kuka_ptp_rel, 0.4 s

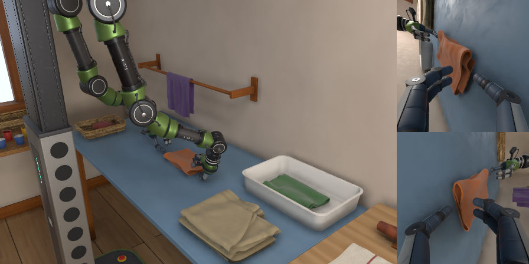R joints 18 7 58 17 -73 -103, 449 -189 48, 10 83 -55, 17 53 83, 37, tips 0 -28 146, 12 27 147, -12 26 147. L joints 8 7 58 18 -70 -94, 464 122 48, 9 -84 -54, -17 52 -84, 38, tips 0 28 146, 12 -27 147, -12 -27 146. Torso joints 835. Base. Camera -387 -1349 811, 54 75 -38, 80 -60 -3

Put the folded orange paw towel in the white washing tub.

R: PTP_REL {A1 -1.49, A2 -6.55, A3 14.42, A4 -3.83, A5 -8.17, A6 19.40}
R: GRIP(64.0)
R: SET_thumb({thumb_x 0.0, thumb_y -3.1, thumb_z 0.1})
R: SET_index({index_x 0.0, index_y 3.3, index_z 0.1})
R: SET_middle({middle_x 0.0, middle_y 3.2, middle_z 0.0})
L: PTP_REL {A1 -2.19, A2 -6.23, A3 14.20, A4 -4.21, A5 -8.22, A6 19.27}
L: GRIP(63.7)
L: SET_thumb({thumb_x 0.0, thumb_y 2.3, thumb_z 0.1})
L: SET_index({index_x 0.0, index_y -3.1, index_z 0.0})
L: SET_middle({middle_x 0.0, middle_y -3.0, middle_z 0.0})
